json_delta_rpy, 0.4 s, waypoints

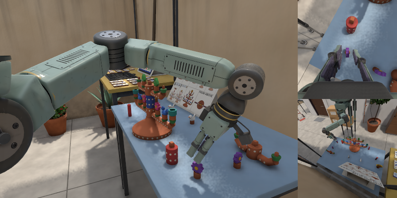R 675 87 94, -20 40 -90, 89 46 0, 32. Base. Camera 386 -325 408, 31 90 -29, 94 -34 -5

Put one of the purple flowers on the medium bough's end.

{"arm": {"position": {"x": -0.3, "y": 2.9, "z": -51.1}, "rotation": {"roll": -0.5, "pitch": -0.6, "yaw": -0.1}}}
